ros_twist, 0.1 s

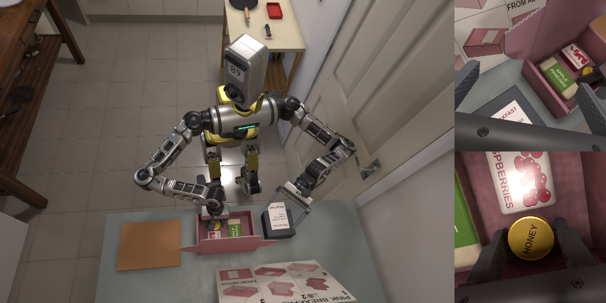R 442 -212 875, 24 -4 -97, -16 -99 0, 56. L 510 22 1071, 47 -65 -61, -81 -59 0, 110. Base. Camera 724 -302 2018, -47 18 -86, 24 97 6

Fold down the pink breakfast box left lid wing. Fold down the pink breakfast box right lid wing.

right_twist: {linear: {x: 0.000, y: 0.000, z: 0.034}, angular: {x: 0.00, y: 0.00, z: 0.00}}
right_gripper: {position: 0.061}
left_twist: {linear: {x: 0.000, y: 0.000, z: 0.000}, angular: {x: 0.00, y: 0.00, z: 0.00}}
left_gripper: {position: 0.110}
cmd_vel: {linear: {x: 0.000, y: 0.000}, angular: {z: 0.00}}
